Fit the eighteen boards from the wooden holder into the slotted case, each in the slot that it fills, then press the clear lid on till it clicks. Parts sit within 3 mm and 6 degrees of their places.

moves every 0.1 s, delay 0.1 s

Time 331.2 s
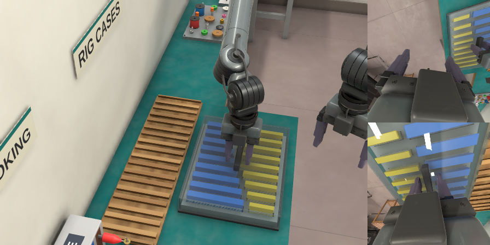C541 R542727472500600500403500523045e546634551 L590687436500600500422500563094e653643501

R501489500
R501478500500500500540
R500468501500500500540
R500463500501500500540
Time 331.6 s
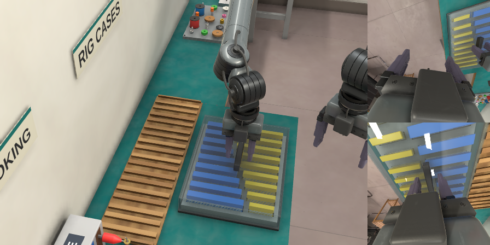C541 R542720472500600500403500523045e548636554 L590687436500600500422500563094e653643501

R499464500501500500540e509503503
R499471500500500500540
R499485501500500500533
hold
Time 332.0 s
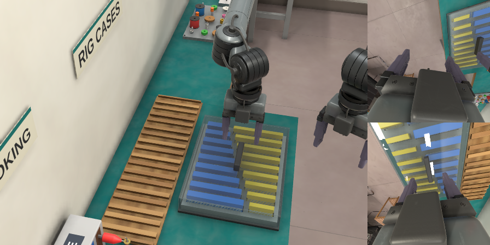C541 R542706472500600499403500523083e551637556 L590687436500600500422500563094e653643501

R501500500
hold
hold
R500500500
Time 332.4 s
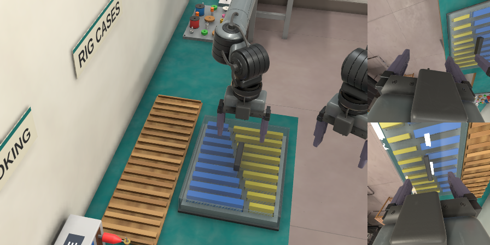C541 R542706472500600500403500523094e551637556 L590687436500600500422500563094e653643501

hold
hold
hold
hold
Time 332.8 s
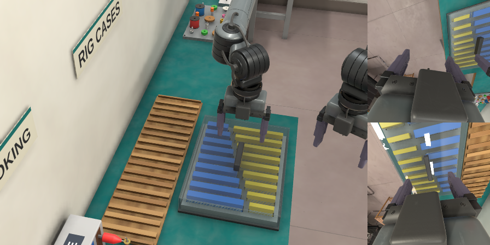C541 R542706472500600500403500523094e551637555 L590687436500600500422500563094e653643501

hold
hold
hold
hold
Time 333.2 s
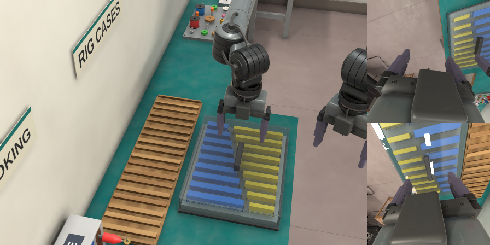C541 R542706472500600500403500523094e551637555 L590687436500600500422500563094e653643501

done
